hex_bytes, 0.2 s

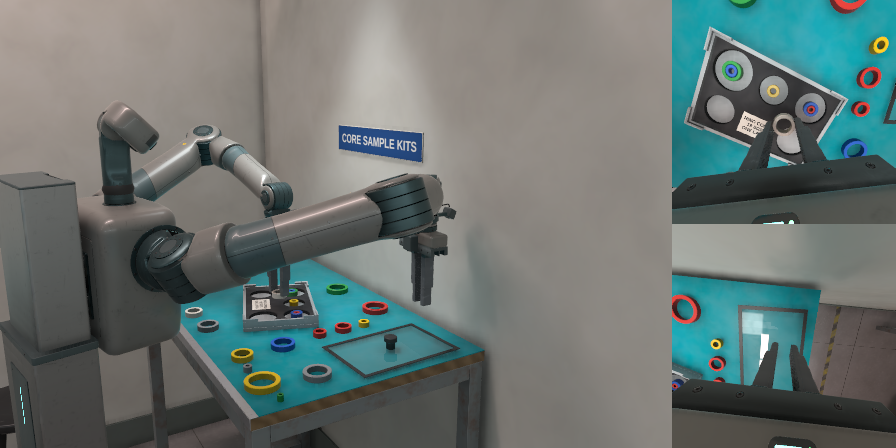R 198 484 1328, 0 100 0, 45 0 -89, 22. L -161 533 1543, -1 100 -1, 68 0 -73, 39. Camera 612, 0 22 98, 100 1 0

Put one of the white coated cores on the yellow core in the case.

800800800800800800D3D9657BB85E800800800C7F
